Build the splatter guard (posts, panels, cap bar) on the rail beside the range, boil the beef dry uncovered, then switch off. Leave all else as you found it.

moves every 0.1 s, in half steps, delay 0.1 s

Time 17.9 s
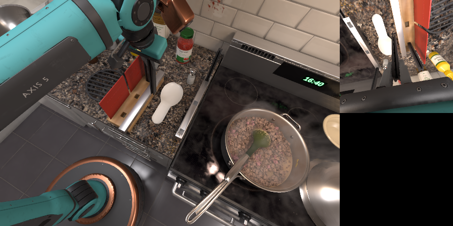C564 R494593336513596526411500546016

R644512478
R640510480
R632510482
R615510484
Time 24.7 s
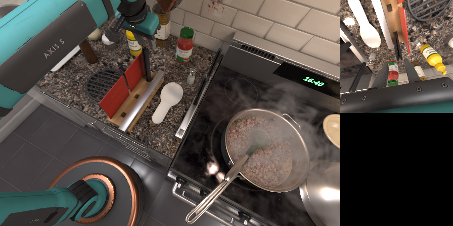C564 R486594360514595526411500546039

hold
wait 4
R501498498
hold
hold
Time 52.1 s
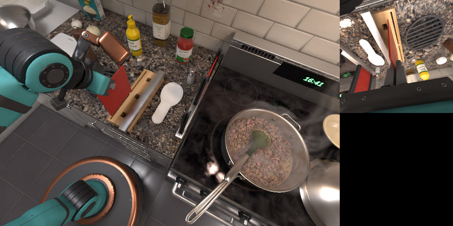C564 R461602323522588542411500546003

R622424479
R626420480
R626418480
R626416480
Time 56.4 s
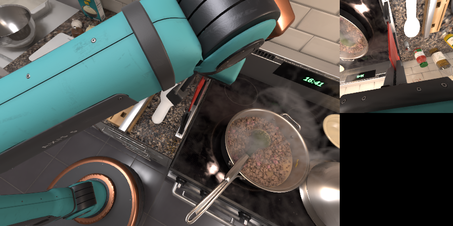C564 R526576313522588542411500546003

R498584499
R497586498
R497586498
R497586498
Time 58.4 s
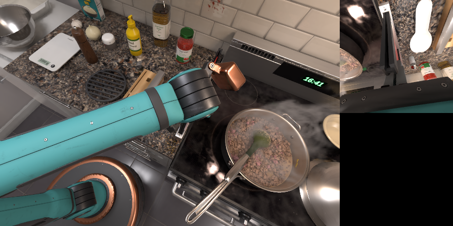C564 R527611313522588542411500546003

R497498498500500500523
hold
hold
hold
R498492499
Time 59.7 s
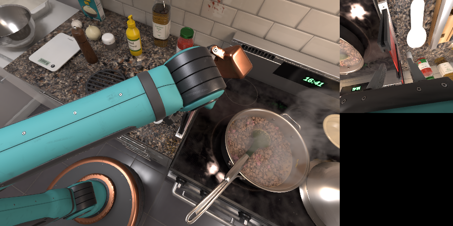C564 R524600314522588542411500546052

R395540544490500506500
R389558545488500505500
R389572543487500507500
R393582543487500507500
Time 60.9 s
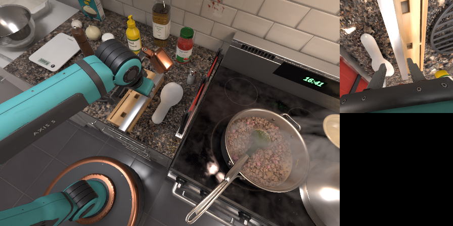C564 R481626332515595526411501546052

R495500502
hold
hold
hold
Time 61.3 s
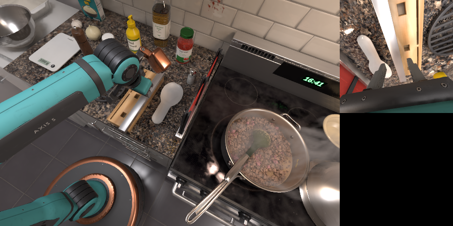C564 R480627333514596526411500546052

hold
R501498498
R502498497
hold
hold
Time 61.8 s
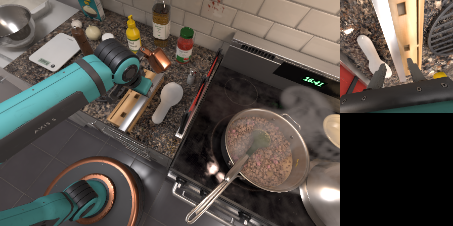C564 R481627333514596526411500546052

hold
R498514499
R498530499
R498552499
R498562499500502500500
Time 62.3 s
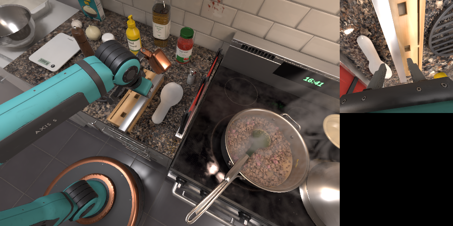C564 R481629332514596526411500546052

R499560497
R499552497
R499532497
hold
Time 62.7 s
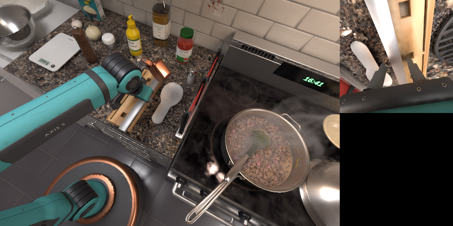C564 R481638332514596526412500547052

R498504499
R498500499500500500460
R498498499500500500460
R498498499500500500460
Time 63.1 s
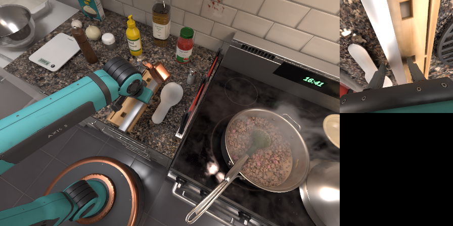C564 R481640332514596526412500547048

R499498497500500500472
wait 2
R498482499
R501464498
R514442499
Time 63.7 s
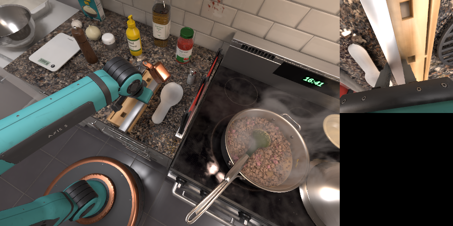C564 R481640332514596526412500547028

R534428496
R560418495
R583412496
R600406494
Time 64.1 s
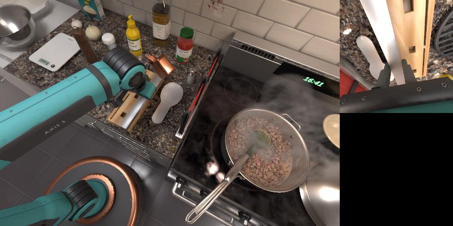C564 R485631332514596526412500547028

R606404496
R609400495
R608398496
R609398495
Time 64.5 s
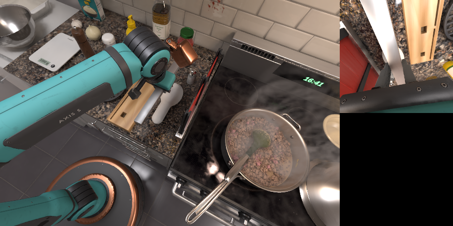C564 R503614332513596526412500547028

R609400495
R610406493
R610416493501498498500
R602436494
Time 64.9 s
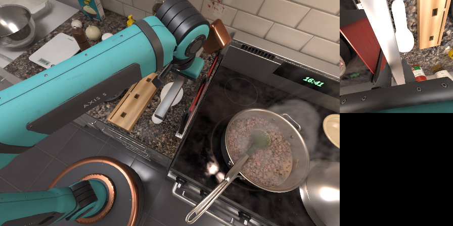C564 R518601331513596526412500547028

R588456495
R562482496
R539502497
R518508496
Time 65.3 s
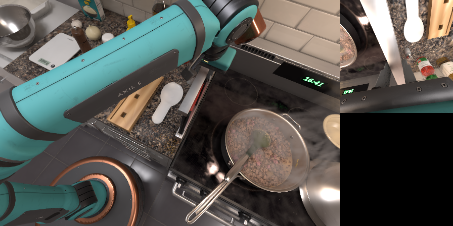C564 R533593330513596526411500546028

R505506498
hold
hold
hold
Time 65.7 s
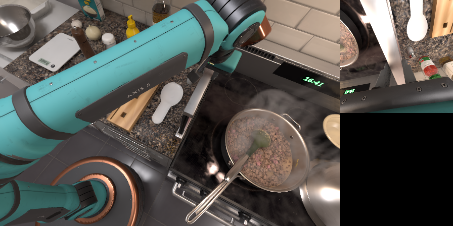C564 R536595330514596526411500546028

hold
hold
R496496500
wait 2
R496496500
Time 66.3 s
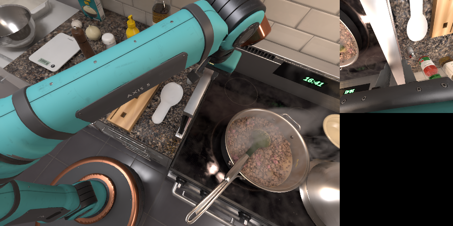C564 R536595330514596526411500546028

R496500500
R496504500
R496506500
R497508498
R497508498
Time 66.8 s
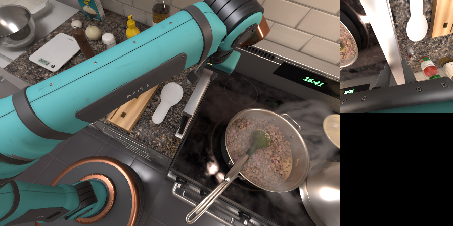C564 R535596330514596526411500546028

R497510498
R497510498
R497510501
R497510501
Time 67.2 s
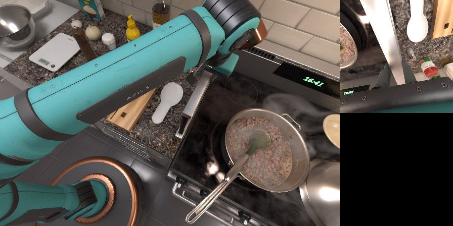C564 R535598330514596526411500546028

R497510501
R497510498
R497510498
R497510498
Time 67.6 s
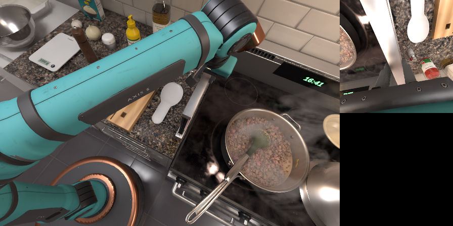C564 R535600330514596526411500546028

R498508499
R497496498
R498496499
hold
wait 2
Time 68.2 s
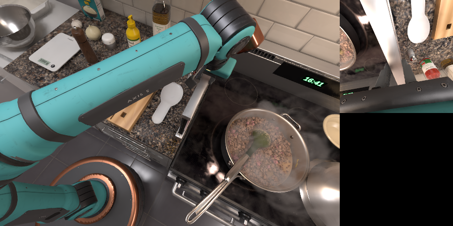C564 R535601330514595526411500546028

hold
R496498500500500500524
hold
R497498501
hold
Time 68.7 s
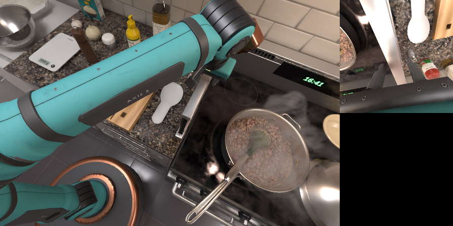C564 R535601330514595526411500546052

R498496499
R497484498
R497466498500500500482
R495448493501500498500
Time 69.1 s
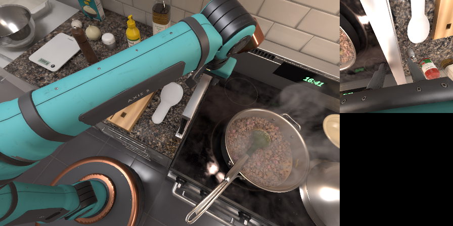C564 R535599330514596526411500546046

R494440483504500498500
R484446463510500494500
R475462442516500493500
R462480417522500489500
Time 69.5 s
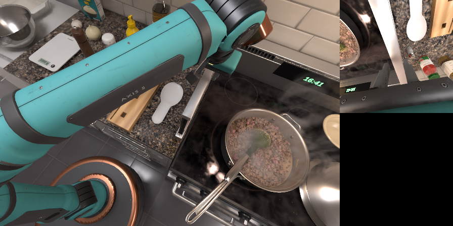C564 R534592327515595529411500546034

R450496394527500485500
R439508380530502483500
R431518374533502482500
R427528376535500483500
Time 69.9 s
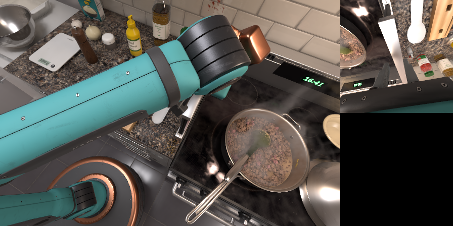C564 R527592311522588542411500546034

R426536378535500483500
R424544382533500482500
R426552383533502482500
R429564386533502482500
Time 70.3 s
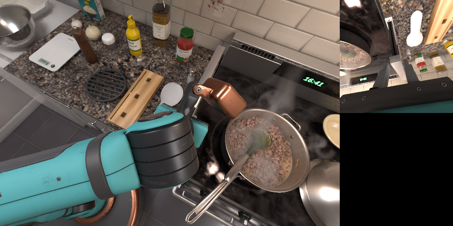C564 R514598290531574560411500546034

R431572390533500482500
R440584395533500482500
R447592399533500482500
R458602403535500483500
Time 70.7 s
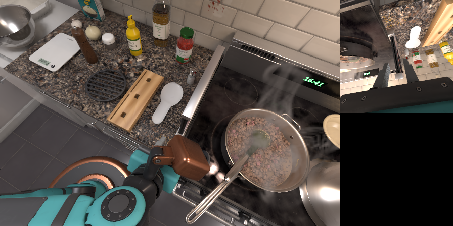C564 R505609276537561571411500546034

R469610409535500483500
R484616415535500483500
R497622420535500483500
R512626426535500483500
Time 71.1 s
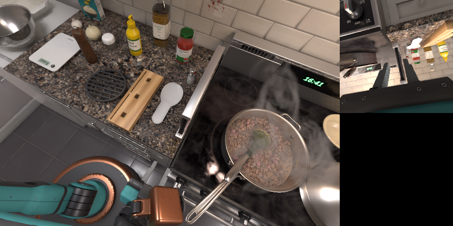C564 R500626262542542581411500546034

R523628430535500483500
R535628435535500483500
R545628436534500485500
R550620441532500484500
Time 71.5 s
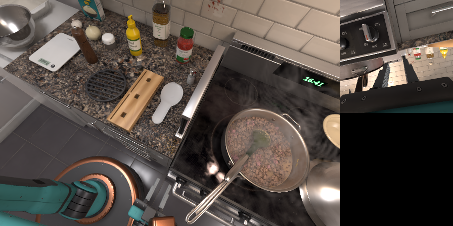C564 R503646251545522586411500546034

R548608444529500484500
R537586450524500486500
R524562458519500490500
R511538472
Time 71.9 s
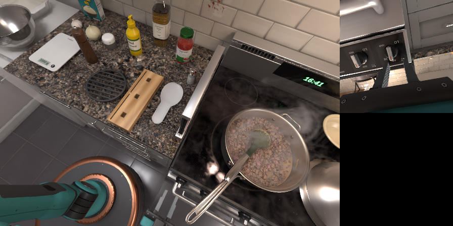C564 R511663243546504588411500546034

R503518483
hold
hold
hold
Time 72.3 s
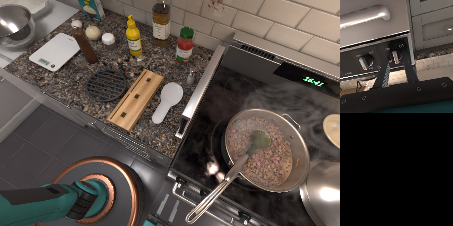C564 R512666240546500589411500546034

hold
hold
R503500511
R511500522
R517500535
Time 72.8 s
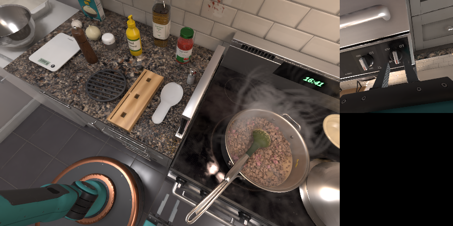C564 R512666240546500589411500546034

R521500540
R520498539
R518498538
R514498533
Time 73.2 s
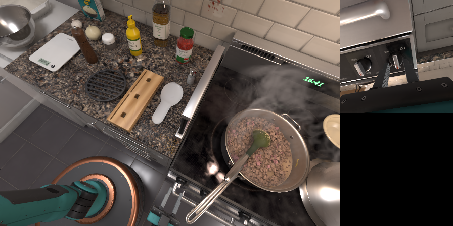C564 R516667247546500589411500546034

R512498527
R508498518
hold
hold
